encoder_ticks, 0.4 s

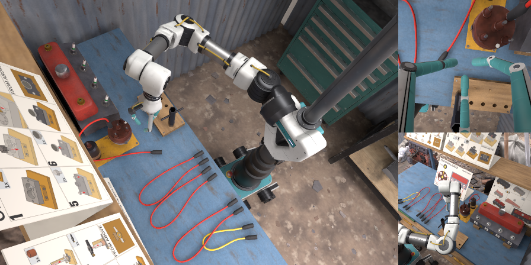R joints 98 67 -68 106 -88 103 -36, 512 -302 176, 19 3 -98, -26 -96 -8, 30, tips 0 -21 199, 19 11 199, -18 11 199. Torso joints 276. Camera 664 140 1218, -29 -28 -91, -87 47 13
3161,2813,1272,3256,1042,3220,1642,30,0,-21,199,19,11,199,-18,11,199,276

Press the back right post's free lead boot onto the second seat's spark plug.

3137,2693,1195,3087,1122,3285,1636,30,0,-21,199,19,11,199,-18,11,199,275
